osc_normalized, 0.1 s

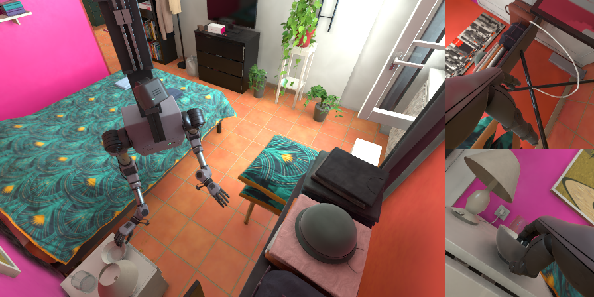R 253 -416 50, 41 -56 -73, 43 -58 69, 38, tips 15 21 124, 23 73 125, 5 73 125, -13 74 122, -34 74 109. L 332 254 233, 58 39 -71, -78 5 -62, 96, tips 15 12 123, 26 -105 124, 5 -106 125, -16 -106 122, -40 -102 103. Base. Camera 1028 -32 1531, -63 27 -73, 41 91 -1

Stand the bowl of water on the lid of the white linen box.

[0.005, -0.001, -0.004, 0.000, 0.000, 0.000, 0.21, 0.000, 0.000, 0.000, 0.000, 0.000, 0.000, 0.000, 0.000, 0.000, 0.000, 0.000, 0.000, 0.000, 0.000, 0.000, 0.000, 0.000, 0.000, 0.000, 0.000, 0.000, -1.00, 0.000, 0.000, 0.000, 0.000, 0.000, 0.000, 0.000, 0.000, 0.000, 0.000, 0.000, 0.000, 0.000, 0.000, 0.000, 0.000, 0.000, 0.000]
